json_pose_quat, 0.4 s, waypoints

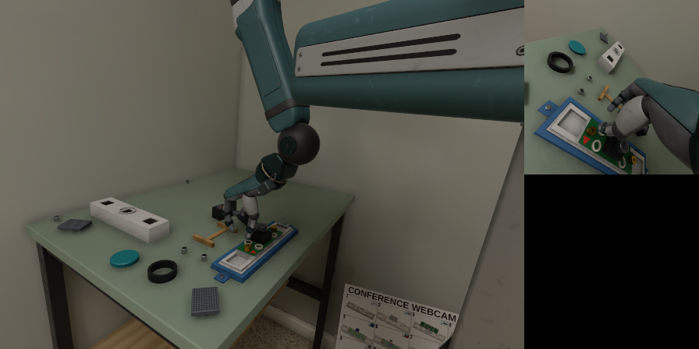R 350 118 859, 1 -3 -100, 92 38 0, 16, tips 15 25 125, 16 68 125, 7 44 74. Base. Camera -107 387 1133, 79 -55 -26, -55 -83 8
{"arm": {"position": [0.350, 0.118, 0.859], "rotation": [0.015, 0.556, 0.831, -0.009], "gripper": 0.016, "thumb": [0.015, 0.025, 0.125], "index": [0.016, 0.068, 0.125], "middle": [0.007, 0.044, 0.074]}, "base": [0.000, 0.000, 0.000]}

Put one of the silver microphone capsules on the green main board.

{"arm": {"position": [0.353, 0.183, 0.841], "rotation": [0.028, 0.463, 0.886, -0.013], "gripper": 0.002, "thumb": [0.016, 0.037, 0.122], "index": [0.016, 0.059, 0.123], "middle": [0.007, 0.044, 0.071]}}
